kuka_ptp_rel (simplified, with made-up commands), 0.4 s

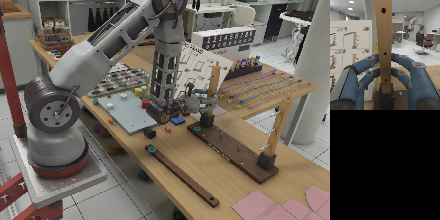R joints 5 45 138 -5 -91 90, 867 -33 153, 100 -1 -3, -1 -100 0, 17, tips 19 -15 145, 18 17 146, -18 18 145, -18 -15 145. Torso joints 440. Base. Camera 119 -678 648, 54 67 -51, 81 -59 8

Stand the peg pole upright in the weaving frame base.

PTP_REL {A1 0.01, A2 -0.05, A3 0.09, A4 -0.01, A5 -0.08, A6 0.00}
GRIP(18.0)
SET_thumb({thumb_x 0.2, thumb_y -27.5, thumb_z 15.9})
SET_index({index_x 0.0, index_y 41.2, index_z 27.2})
SET_middle({middle_x 0.0, middle_y 39.7, middle_z 25.8})
SET_ring({ring_x 0.0, ring_y -39.9, ring_z 26.9})
